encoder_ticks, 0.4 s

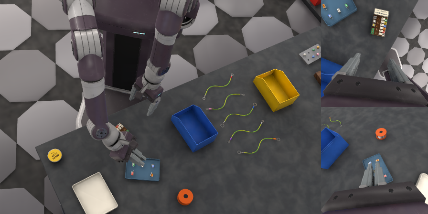R joints -25 83 0 65 83 37 49, 527 174 86, 8 70 -71, 99 -12 -1, 9. L joints -8 -4 94 86 148 11 8, 309 133 92, 21 -13 -97, -54 -84 0, 80. Torso joints 829. Camera 1086 168 1526, -48 2 -88, -18 98 12
1767,2994,2044,2788,2993,2472,2609,9,1961,1999,3120,3026,3726,2175,2139,80,829

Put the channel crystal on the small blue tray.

1740,3083,2019,2685,2999,2440,2670,0,1960,2004,3119,3024,3725,2174,2141,80,830
